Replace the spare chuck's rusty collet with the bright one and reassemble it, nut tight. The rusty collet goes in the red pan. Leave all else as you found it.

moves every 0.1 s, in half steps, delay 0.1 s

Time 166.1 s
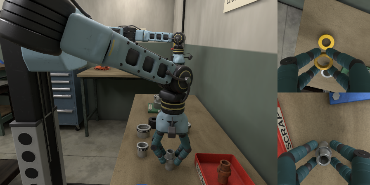C516 R522576361500600499402500517019t519482631i519518631m481519631r481482631e460491326 L556551520500600500525500403007t519511630i519488630m481485630r481514630e483491543

Rt500505500i500495500m500496500r500505500 Li504513494m504516493r504485494
Rt500506500i500495500m500496500r500505500 Li504513494m504516493r504485494
Rt500506500i500495500m500496500r500500499 Li504513494m504516493r504485493
Rt500506500i500495500m500501500r500499500 Li504513494m504516493r504484493
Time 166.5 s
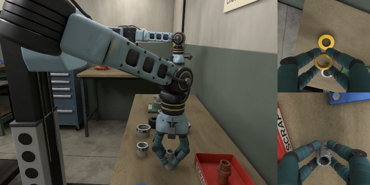C516 R522577361500600499402500518008t519489631i519513631m481515631r481486631e460491326 L556551520500600500525500403007t519511630i519488630m481485630r481514630e483491543

Rt500506500i500501500 Li504513494m504516493r504484493
R498498502500498500500t500503498i500496498m500496498r500505498 Li504513494m504516493r504485493
R498496502t500505496i500492496m500489496r500511496 Li504513494m504516493r504485493
R498488502t500507495i500487494m500485494r500515494 Li504513494m504516493r504485493
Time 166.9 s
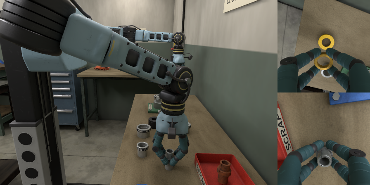C516 R522577361499600499402500517001t519493631i519511631m481516631r481486631e460491326 L556551520500600500525500403007t519511630i519488630m481485630r481514630e483491543

R498472500500496500500t500505497i500491496m500488496r500511496 Li504513495m504516493r504485494
R496446500500494500500t499503499i500494498m500491497r500509497 Li504513495m504516493r504485494
R496422504500492500500i500495498m500491497 Li504513494m504516493r504485493
R498402520500488500500 Li504513494m504516493r504485493
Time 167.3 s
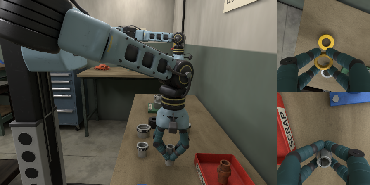C516 R522572361499600499401500515000t519494629i519508630m481514631r481487631e459490326 L557551520500600500525500403007t519511630i519487630m481485630r481514630e483491543

R498394540500486500500i500493497m500489496r500510496 Li504513494m504516493r504485493
R500412578500482500500t500504498i500492496m500488495r500512495e530474517 Li504513494m504516493r504485494
R502440612500482500500t500505498i500491496m500487495r500513495e558478532 Li504513494m504516493r504485494
R504466634500478500500e575482546 Li504513494m504516493r504485494
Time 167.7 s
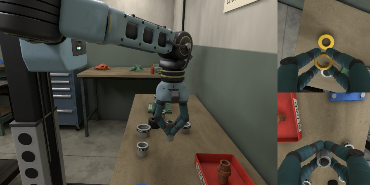C516 R522556369500600499400500507000t519494630i519507629m481514631r481487631e459487326 L556551520500600500525500403007t519511630i519488630m481485630r481514630e483491543

R504482644500478500500e587486561 Li504513494m504516493r504485493
R502488647500476500500 Li504513494m504516493r504485493
R502488647500476500500 Li504513494m504516493r504485493
R502488647502474500500 Li504513494m504516493r504485493
